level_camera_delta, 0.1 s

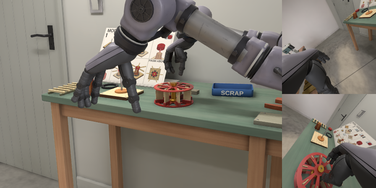R 123 248 1274, 0 100 1, -60 0 80, 38, tips 15 21 124, 23 76 125, 5 72 125, -12 41 60, -27 39 55. L -66 201 694, 0 100 0, 85 0 -53, 96, tips 15 12 123, 26 -106 124, 5 -106 125, -16 -106 122, -40 -102 103. Base. Camera 1190, -1 25 97, 100 3 0

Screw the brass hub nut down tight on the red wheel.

R509480495499474499520t500488500i501511500m500512500r500499505l500499504 L500500500t500500500i500500500 B500500500
